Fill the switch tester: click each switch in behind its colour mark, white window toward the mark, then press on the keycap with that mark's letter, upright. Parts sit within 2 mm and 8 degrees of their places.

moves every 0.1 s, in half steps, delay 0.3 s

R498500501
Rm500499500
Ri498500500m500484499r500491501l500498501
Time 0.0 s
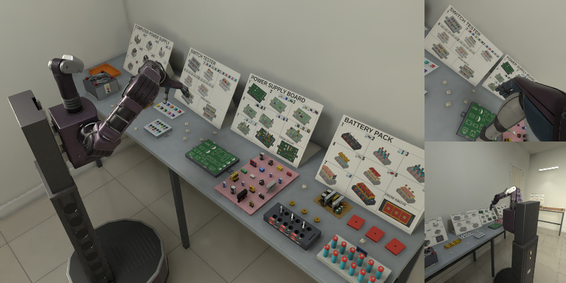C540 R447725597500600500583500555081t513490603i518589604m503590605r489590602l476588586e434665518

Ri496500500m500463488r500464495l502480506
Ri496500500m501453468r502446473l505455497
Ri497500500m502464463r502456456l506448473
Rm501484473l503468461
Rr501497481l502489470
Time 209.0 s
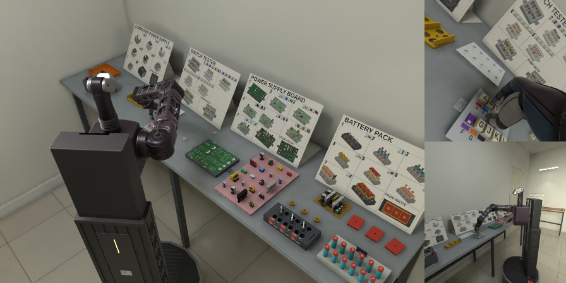C540 R410790649490599491574513566012t513522605i513556606m506537562r492534555l482533550e444717595

R497522496i499502500
R497522496i499503500
R497522494
R497520494i499505501
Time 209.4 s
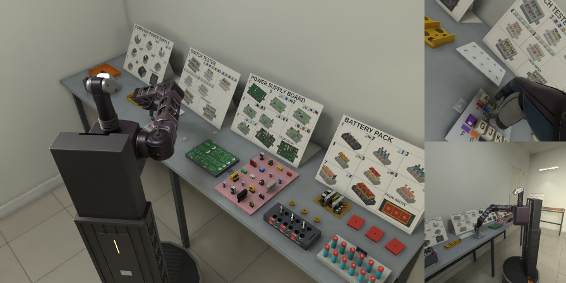C540 R411791650491599493574512566011t513522605i514554605m506537562r492534555l482533550e444718595

Ri498506502
hold
Ri498507502
R499512492496498501500t500498500i498510502
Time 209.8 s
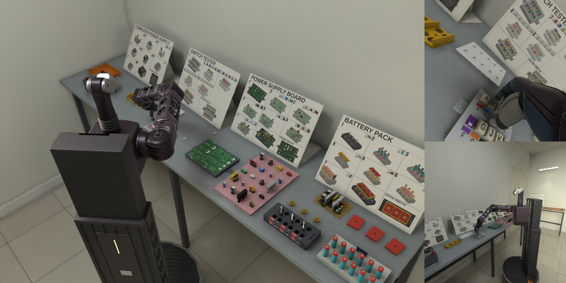C540 R411791650491599493574511566011t513522605i513554604m506537562r492534555l482533550e444719595

R505498489496496501500i498511502
R523488479498484498500t500498500i498511502
R552482463501468496500i498510502
R577482443505448495500i500503500e613448471
R597488426507432495500i501495499
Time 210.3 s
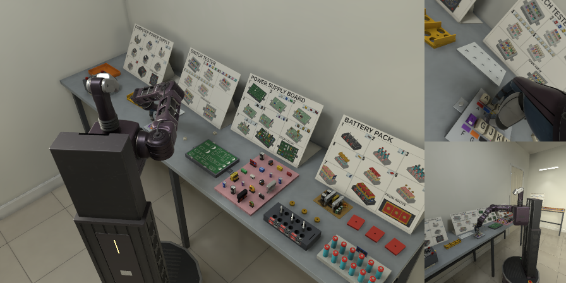C540 R411791649491599492572511568015t512521605i512559605m506537562r492534555l482533550e447717595

R608496415509424495500i501494499e668486429
R611500412510422497500i501495499e683522403
R600504422510430499500e667544389
R580512437508442499500e623544397
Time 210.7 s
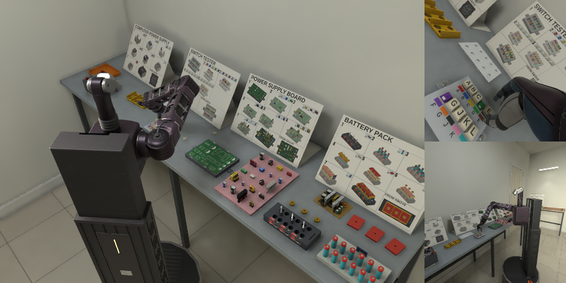C540 R425788640497600494549507587018t512520605i512564606m506537562r492534555l482533550e465709590

R555520456506460499500e580544421
R527528476502480500500e541538456
R509524491500492500500
R502514498500498500500
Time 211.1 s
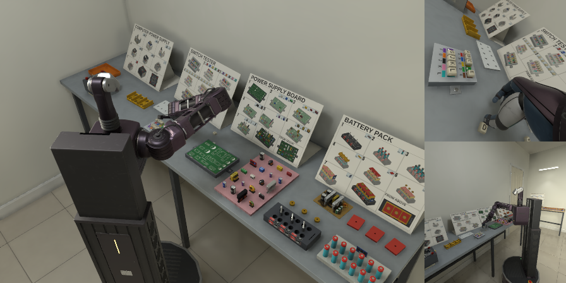C540 R445789625500600501504499600016t512520605i513559605m506537562r492534555l482533550e496715570

hold
hold
hold
R498504498
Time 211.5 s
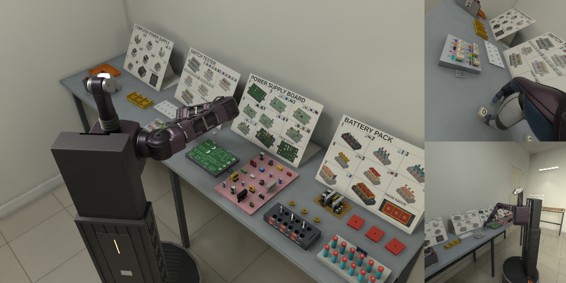C540 R448793622500600502493498600016t512520605i513559605m506537562r492534555l482533550e501720565

R496508499
R496518497
R496524497
R498526498
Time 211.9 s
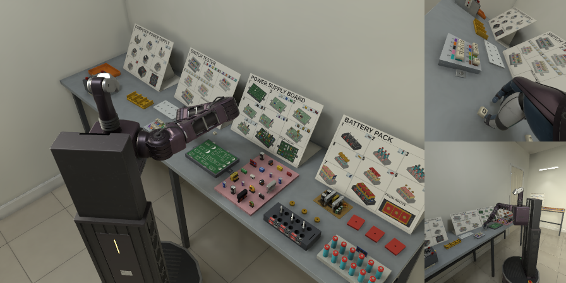C540 R448794622500600502494498600016t512520605i513559605m506537562r492534555l482533550e501721565

R498522498
R498514500
R498508498t500506500i500495500
Rt500503500i500496500
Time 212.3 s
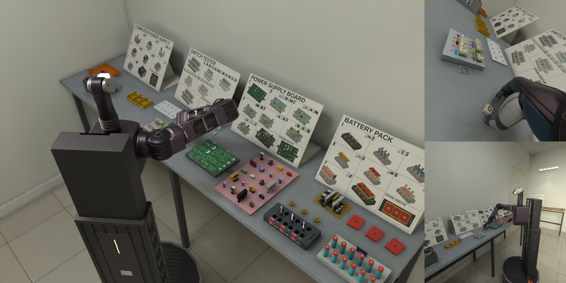C540 R448799622500600502494498600016t512520605i513559605m506537562r492534555l482533550e501724565

Ri500498500m499500499r500500499l500500499
Rt500504500i500496500m499500500r499500500l501500500
Ri500496500r500500501
R498500500t500505500i500496500r500500501l500500501
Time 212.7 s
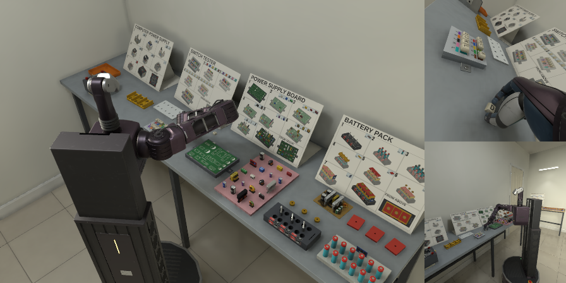C540 R448800622500600502494498600011t512523605i513556605m505537562r492534555l482533549e500725566

Rt500504500i500495500
Rt500502499i500498499r500500499l500500499
R498496498m500500499r500500498
R496484501500502500500
R493466505500506500500i500499500l500500499
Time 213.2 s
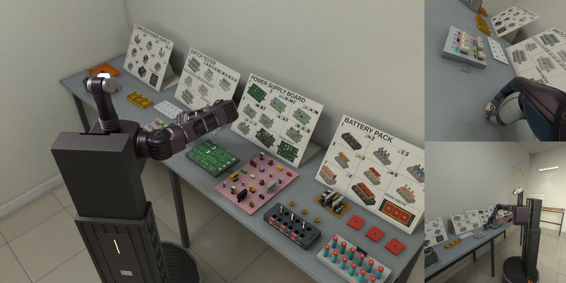C540 R448800622500600502494498600005t512527605i513552606m505537562r492534556l482533550e500725566

R476446517500520500500m500499499r500500499
R456436532500538500500e454464551
R434450551500556500500
R418472565500572498500m500500499e377482603
